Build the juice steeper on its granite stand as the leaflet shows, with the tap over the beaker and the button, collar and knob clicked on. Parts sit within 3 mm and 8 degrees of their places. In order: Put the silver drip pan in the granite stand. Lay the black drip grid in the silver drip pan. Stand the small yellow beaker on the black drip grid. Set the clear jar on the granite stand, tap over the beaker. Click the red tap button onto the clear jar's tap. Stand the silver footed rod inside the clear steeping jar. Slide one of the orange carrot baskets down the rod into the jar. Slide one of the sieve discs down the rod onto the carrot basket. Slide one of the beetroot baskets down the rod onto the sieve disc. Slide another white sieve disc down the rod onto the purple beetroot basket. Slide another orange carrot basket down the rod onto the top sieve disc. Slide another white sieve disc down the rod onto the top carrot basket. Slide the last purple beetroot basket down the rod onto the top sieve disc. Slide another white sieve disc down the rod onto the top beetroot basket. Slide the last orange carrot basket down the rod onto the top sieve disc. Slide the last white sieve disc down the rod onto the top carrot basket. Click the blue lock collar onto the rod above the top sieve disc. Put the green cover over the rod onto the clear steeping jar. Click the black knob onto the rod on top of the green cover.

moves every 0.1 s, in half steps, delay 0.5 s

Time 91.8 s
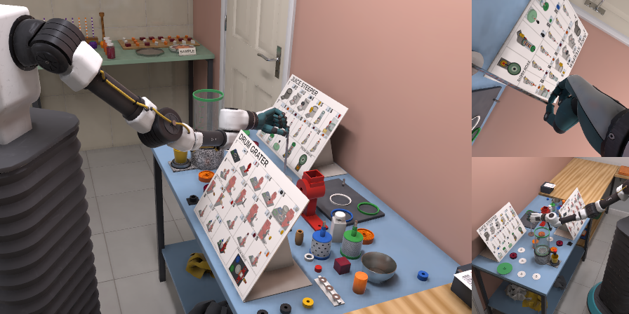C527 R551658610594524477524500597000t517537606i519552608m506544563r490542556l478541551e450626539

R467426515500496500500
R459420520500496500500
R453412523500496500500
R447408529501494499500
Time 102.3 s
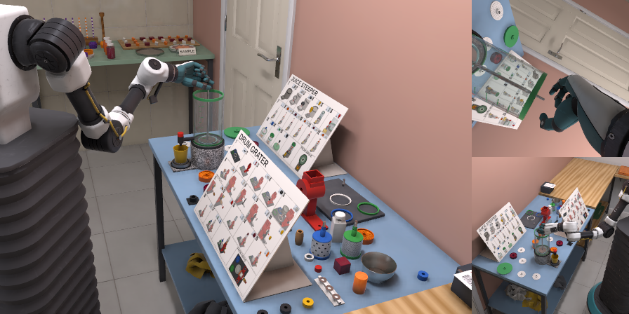C527 R481628641596526492507504600046t518511623i518588625m505555608r490540566l479539560e407639552

hold
hold
hold
hold
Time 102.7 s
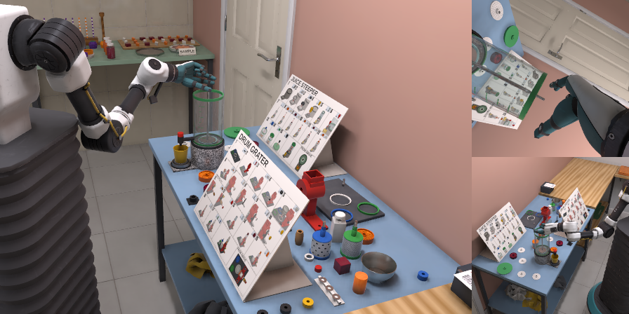C527 R481628641596526492507504600096t515489623i523602625m506604625r490540566l479539560e407639552

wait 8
R503484492501506504500t500508502i500498500m500494501
R509472483503512511500t500517502i500491500m500487501
R519470471504520521500m500488500
R528482460505528531500t500510500i501495499m500489500
R532492453509532536500m500496500
R534498448512534538500i500498500m500496500
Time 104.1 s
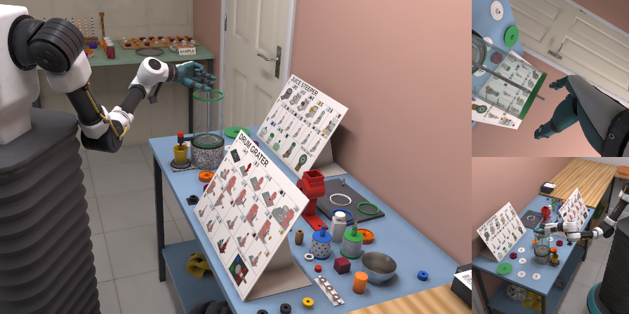C527 R481628641596526492507504600096t515488623i523601626m506606625r490540566l479539560e407639552

R532506447515534541500
R528510448518532541500i500497500
R522518451520532539500i500502500
R518526452522532537500t500506500i500499500m500497500r500500499l500500499
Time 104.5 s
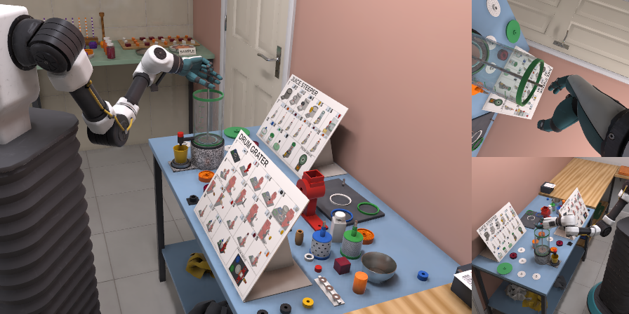C527 R486625634588542478523503597072t515505625i524592626m506591626r490540566l479539560e411637556

R512536455525530537500t500499500i500498500m501500500r500500501l501500500
R506546458526530536500t500506500i500498500m500497500r500500499
R498558463529530533500t500497500i500499500m500501500r500500501
R491570467531532532500
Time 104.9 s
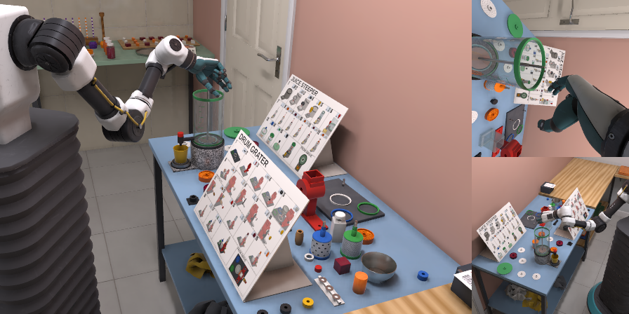C527 R492628623565568466544503590069t515505624i524590626m506589625r490540566l479539560e422633557

R482584473531532529500
R475594480531532526500
R469602488526528522500
R468604492524526516500
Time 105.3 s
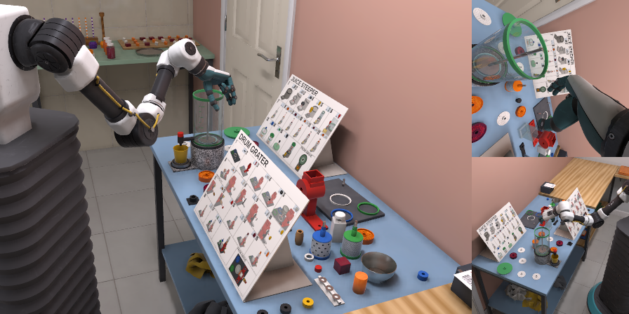C527 R493638614537588469562502578064t515509625i524589626m506587625r490540566l479539559e432633549

R468606498521524513500
R469602499518522510500
R473596501513518507500
R479584501510514504500
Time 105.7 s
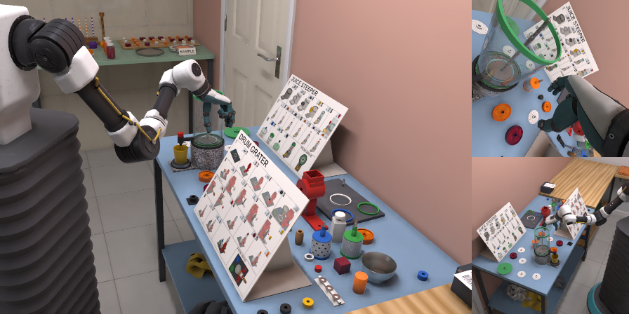C527 R489657610512598484578501563068t515506625i524589626m506588625r490540566l479539560e435638535

R487562501507508502500
R492544500503504500500
R497520500
hold
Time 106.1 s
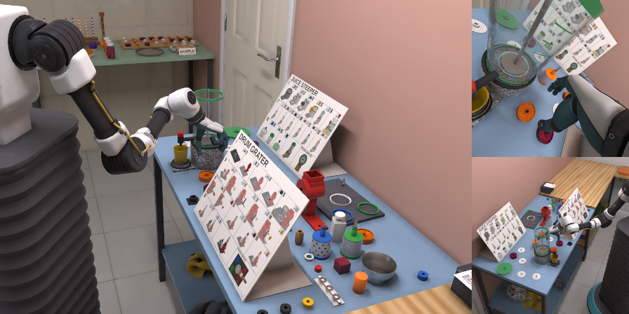C527 R482680610501600496587501549068t515505624i524589626m506588625r490540566l479539560e428643528

R499496501
hold
R497498500
R499510499
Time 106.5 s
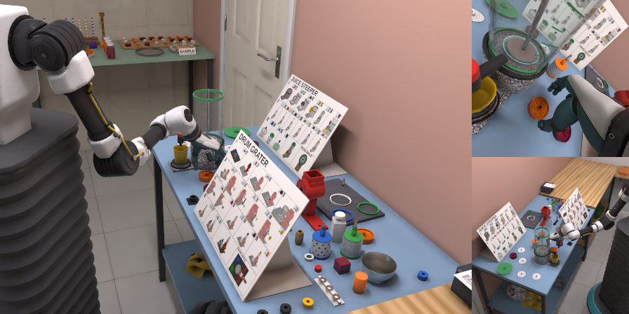C527 R480693610500600499590500544068t515505624i524589626m506588625r490540566l479539560e423645527

R499522499
R499530501
R499532501501500499500
R497528500
R499520499
R499510499
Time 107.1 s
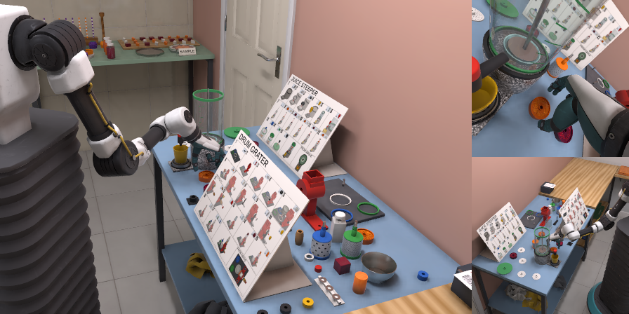C527 R480694610500600500590500544068t515505624i524589626m506588625r490540566l479539560e422645527

R499502499
hold
hold
hold
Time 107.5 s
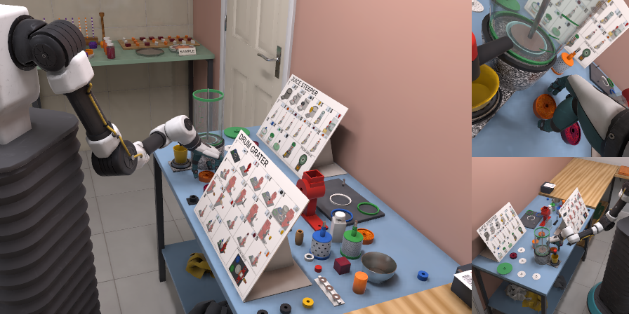C527 R480701611500600500590500544068t515505624i524589626m506588625r490540566l479539560e421645528

hold
R499496501
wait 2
R500498500
hold
Rt500504500i500497500m500495500
R497496500
Rt500505500m500495500
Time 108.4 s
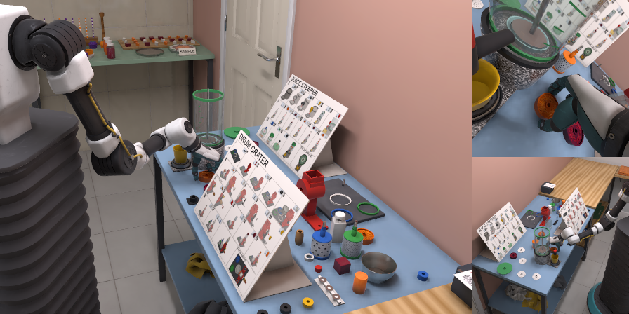C527 R480702611500600500590500544068t515505624i524589626m506588625r490540566l479539560e421645528

Rt500504500i500497500m500495500
Rt500504500m500495500
Rt500504500i500497500m500495500
Rt500504500i500496500m500498500
Rt500499500m500500499
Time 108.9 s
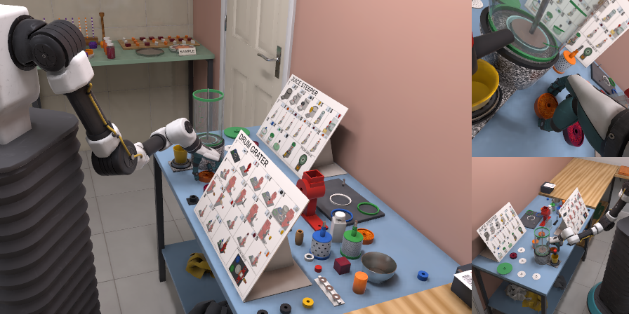C527 R481702611500600500590500544062t515508625i524587626m506584625r490540566l479539560e421645529

Ri500496500
Ri500495500
Ri500494500
Rt500503500i500499500
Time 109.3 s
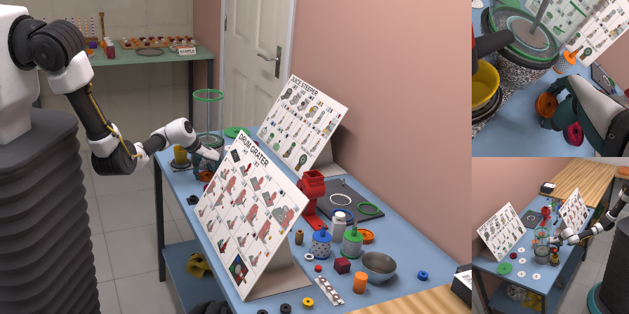C527 R480702611500600500590500544055t515512625i524584626m506580626r490540566l479539560e421645529

Rt500510499i500498499m500497500r500500498l500501499
Rt501516499i499496499m500494500r500500497l500500497
Rt501515498i499493498m500494499
Rt501515499i499490499m500492499r500500497l501500497
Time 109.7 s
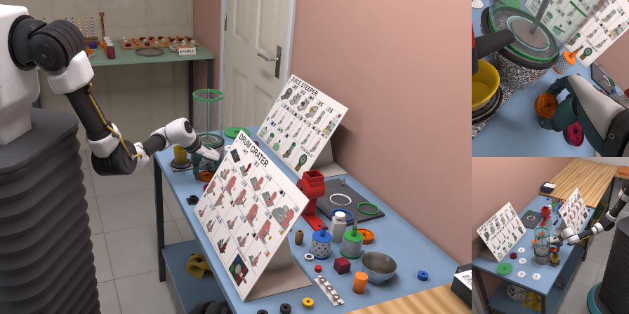C527 R480702611500600500590500544054t515510625i524579626m506580625r490540566l479539560e421645529

R499494499r500500497
R499478499t501515498r500500497l501501498
R499456499r500500497l500500498
R500430500500502500500
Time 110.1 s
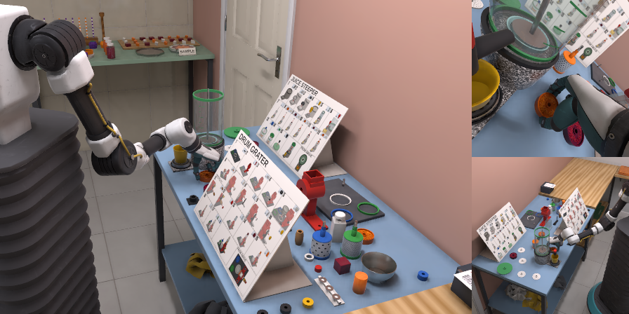C527 R480702611500600500590500544051t515513624i524579626m506579625r490540565l479539558e421645529

R501412499r500501497l500500498
R506392497500504500500
R509384497500506500500
R513380499500508500500r499501498l500501499
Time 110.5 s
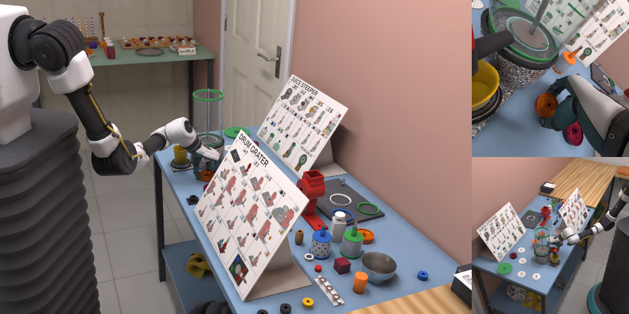C527 R480701611500600500590500544050t515512625i524578626m506578625r490540561l479539555e421645528

R516380499499508501500
R518380502499510501500
R520380503500510500500r500502499l500501499
R521384507500508500500
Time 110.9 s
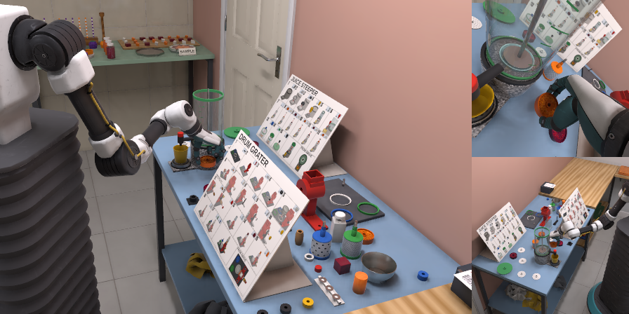C527 R481684610500600500591499542050t515513624i524578626m506578625r491541558l479540553e425644527

R522382515500508500500
R519386531
R513398551497504500500
R499412574
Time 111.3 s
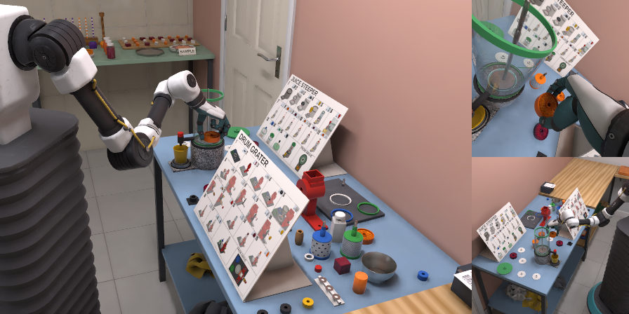C527 R485660610500600500593500537050t515513624i524578626m506578625r490541557l479541552e433640531

R483428586500502500500
R473440587501504499500
R469450577501504499500
R472468557501504499500
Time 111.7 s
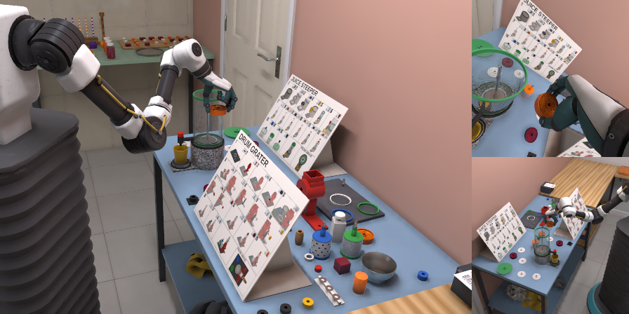C527 R490637614500600501595500532050t515513624i524578626m506578625r490543556l478541551e440632544

R480484536
R488494517500502500500
R494496506
hold
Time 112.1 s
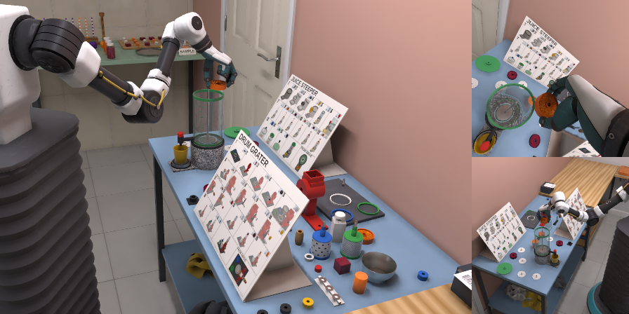C527 R488621631499600500596501530050t515513624i524578626m506578625r490543556l478541551e433620566

hold
hold
hold
R496496496
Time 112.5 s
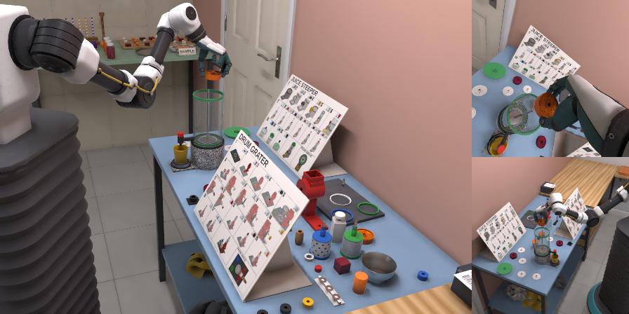C527 R483617640500600500596500528050t515513624i524578626m506578625r490543556l478541551e428614575

hold
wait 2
R487510504
R480524508
R476538509t502516498m500493498
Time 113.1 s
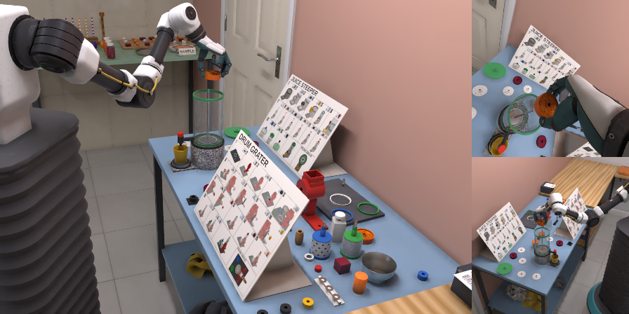C527 R483618640500600500596500527050t515513624i524578626m506578625r490543556l478541551e428614575

R481540507501500499500
R489536503
R494528500
R496524499
R496526499
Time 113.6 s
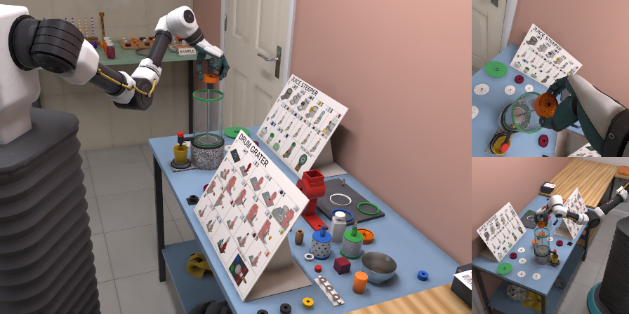C527 R481621641500600500596500527050t515513624i524578626m506578625r490543556l478541551e426615575

R496528499
R497526500t501512499i499494499m500495499
R499516499t500504500i500498500m500498500
Rt500499500i500501500m500501500
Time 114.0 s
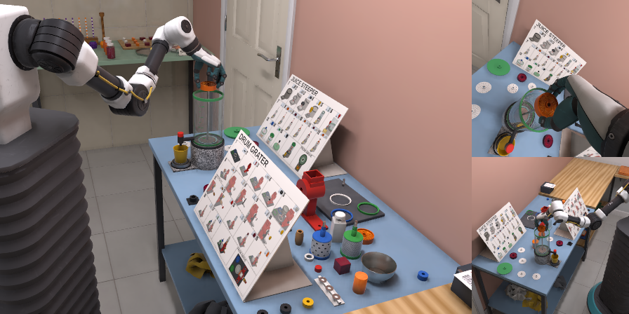C527 R479629642500600500596500527050t516513624i524578626m506578625r490543556l478541551e424619572

R497498497t500497500i500503500m500503500
Rt500495500i500505500m500505500
hold
Rt500499500i500504500m500504500r500499502l500499502
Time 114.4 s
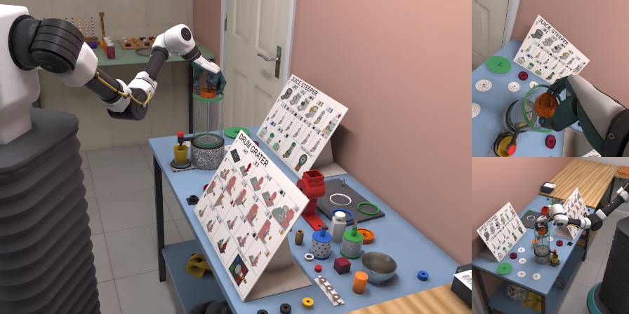C527 R479635642500600500596500527050t516512624i524578626m506578625r490543556l478541551e423622570

Ri500502500m500502500r500498506l501498505
Ri500501500r500499504l500499504
Rt499501500r500497504
R499492499r500498504l500500502
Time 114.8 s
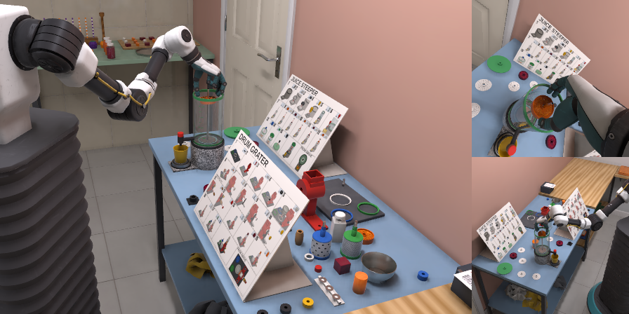C527 R479636642500600500596500527059t516508625i524582626m506582625r490543556l478541551e423622570

R497476497
R497456497
R497448500r500500502l500500502
R497454500
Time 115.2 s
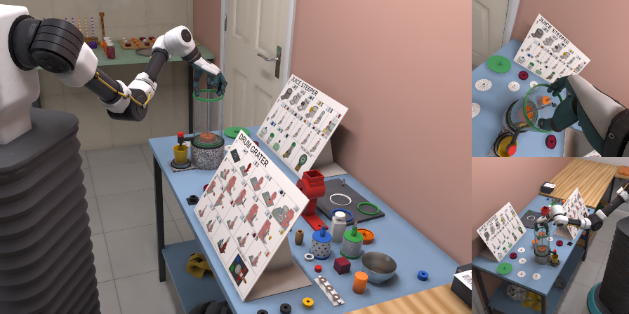C527 R479636642500600500596500528061t516508625i524585626m506584625r490541561l478540555e423622570

R496472499r500501501
R497486497r500501501l501500501
hold
hold
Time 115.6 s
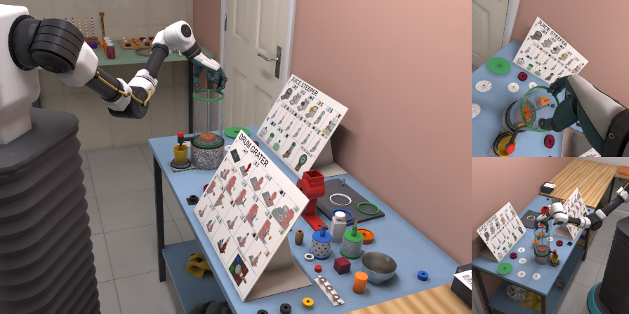C527 R479630642500600500596500528061t515508625i524585626m506584625r490539564l478540557e423621571

Rl500499501
Rt500498500i499503500m500495499
Rt500492501i496510501m499482490
Rt500485500i494516500m499464470
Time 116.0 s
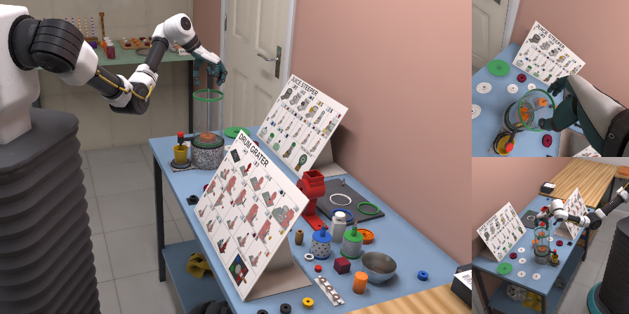C527 R479626642500600500596500527061t515508625i524585626m506584625r490540566l479540559e424618573

Rt500483499i493516498m500466456
Rt500488497i495510497m501481462
Rt500494498m501495479
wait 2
Rm500500499
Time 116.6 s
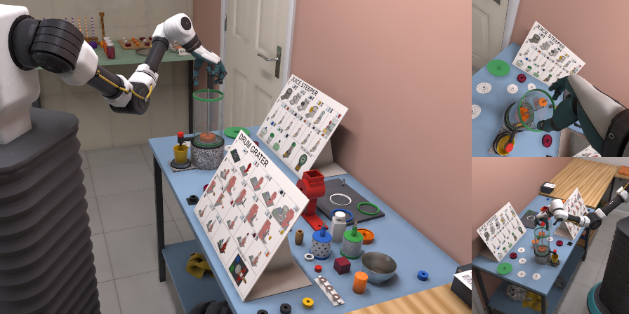C527 R479626642500600500596500527064t515500625i520596627m505563613r490540566l479539560e424618573

hold
hold
hold
hold
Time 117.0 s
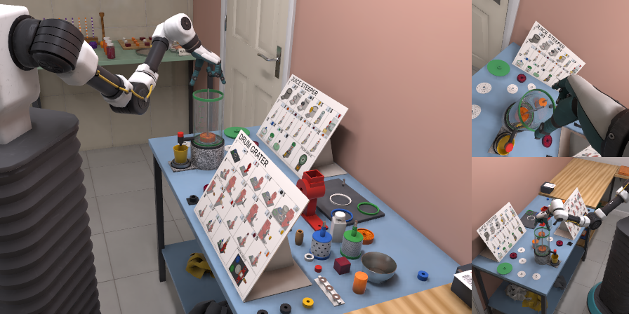C527 R479626642500600500596500527070t515488623i515603625m506544575r490540566l479539560e424618573

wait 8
R499494482500504500500t501512502i500492501
R505494462500506500500t501515502i500488501
R511508437500508500500t500513501
R520528420500510500500i500496498
R526548411499512499500i500493489
R531558414499510499500t500500497i500490484
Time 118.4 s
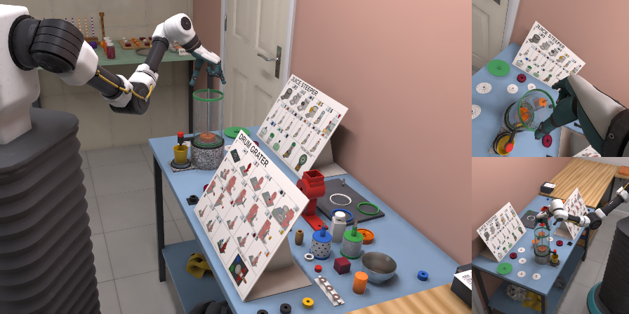C527 R479626642500600500596500527070t515488623i515602625m506544574r490540566l479539560e424618573

R535568424499506501500t501505493i501490484
R541576433t501511485i501490491
R545582443t500510484i501490497
R545586449500498500500t500510488i500494499
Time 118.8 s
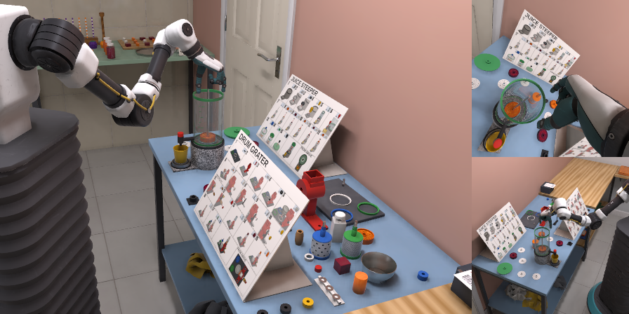C527 R483630628500600501598500521047t515504625i515590625m506544574r490540566l479539560e427625565

R545588454500494500500t501510495i501496500
R543588456500492500500t500505500i500499500
R543588456501492499500t500500499i501495499m500500499r500500499l500501499
R540592456501492499500t500499500i500499500m500499500r500500499l501500500
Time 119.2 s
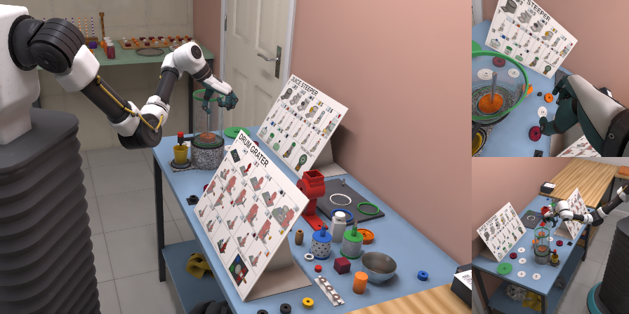C527 R491646613500600500599500517031t517513614i516575608m506544574r490540566l479539560e436633546

R535594455500492500500t500502499m500500501r499500500
R531592457499494499500m500500501r500500501
R525588462500496497500t500501500i500499500
R516582471501496499500t501503499i501496498m500500498r500500498l500500499
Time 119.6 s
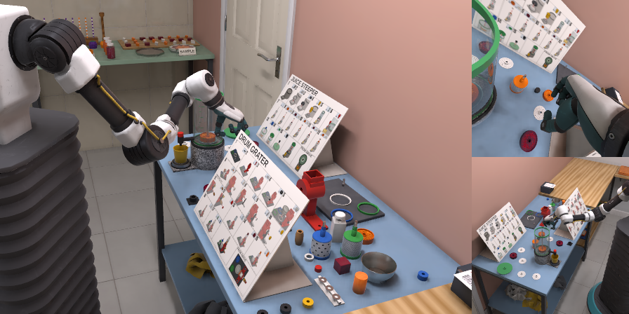C527 R501665604499600500598501521020t516522607i517570608m506544574r490540566l479539560e442635529

R507564482t500501500i500499500m500500499r500500499
R503542492t501502500i500501500l500501500
R500520497m500500501r500500501l500500501
R497504500
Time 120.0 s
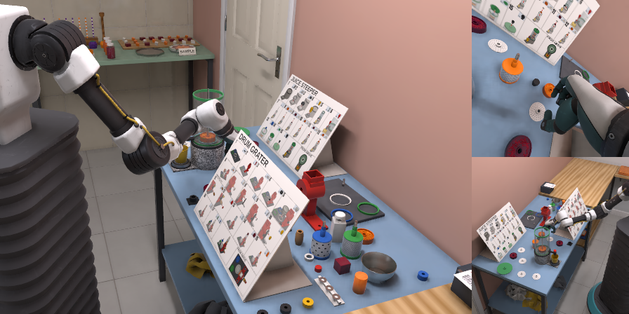C527 R509685595500600499597501526018t516523606i517569608m506544575r490540566l479539560e444636519

hold
R497496500
hold
hold
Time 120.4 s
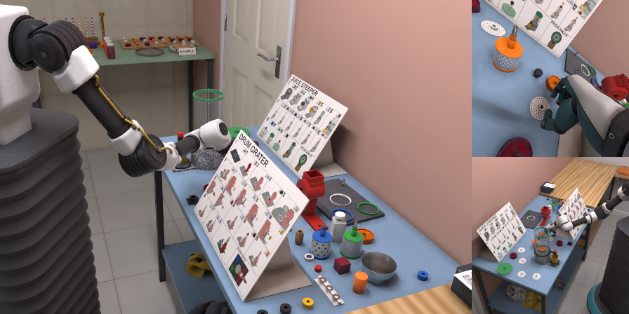C527 R511697591500600500596500528015t517525606i517567607m506543573r490540565l479539559e442637518

R500496500
hold
hold
R499496501
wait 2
R497510500
R496524499
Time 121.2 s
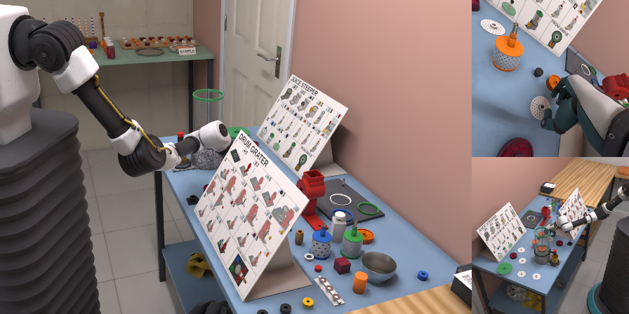C527 R511698591500600500596500528015t518526606i517568607m506543574r490540566l479539560e442637518

R496532499
R497532500
R497526500
R497518500
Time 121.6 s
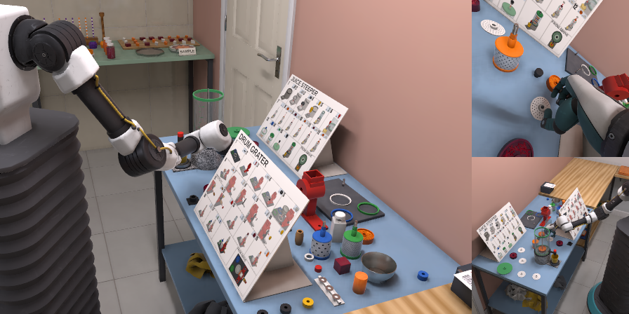C527 R511698591500600500596500528015t518526606i517568607m506543574r490540566l479539560e442637518

R497510500
hold
hold
Rt500504500i500496501
